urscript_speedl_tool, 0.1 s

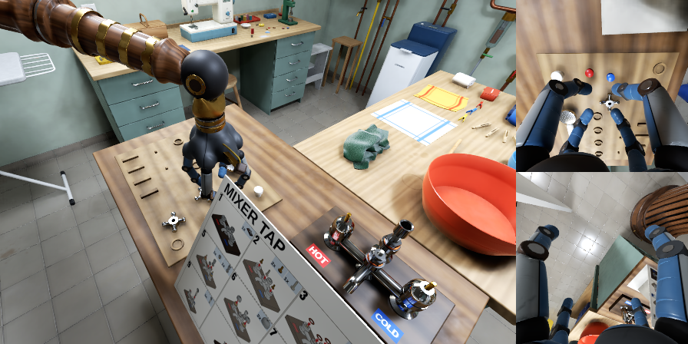R 297 246 -368, 0 100 0, -41 0 91, 195, tips 0 -110 179, 109 0 179, 0 109 179, -109 0 179. L -83 470 414, 0 100 0, -16 0 -99, 57, tips 0 38 179, 38 0 179, -1 -38 179, -38 0 179. Base. Camera 569, 3 71 70, 100 -4 0

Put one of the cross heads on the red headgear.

speedl(in_tool([0.000, 0.000, 0.000, 0.00, 0.00, 0.00]), a=5) # right
rq_move(0) # right
set_thumb([0.000, 0.000, 0.000]) # right
set_index([0.000, 0.000, 0.000]) # right
set_middle([0.000, 0.000, 0.000]) # right
set_ring([0.000, 0.000, 0.000]) # right
speedl(in_tool([-0.146, -0.068, 0.077, 0.01, -0.01, -0.10]), a=5) # left
rq_move(180) # left
set_thumb([0.000, 0.000, 0.000]) # left
set_index([0.000, 0.000, 0.000]) # left
set_middle([0.000, 0.000, 0.000]) # left
set_ring([0.000, 0.000, 0.000]) # left
set_base([0.000, 0.000, 0.00])
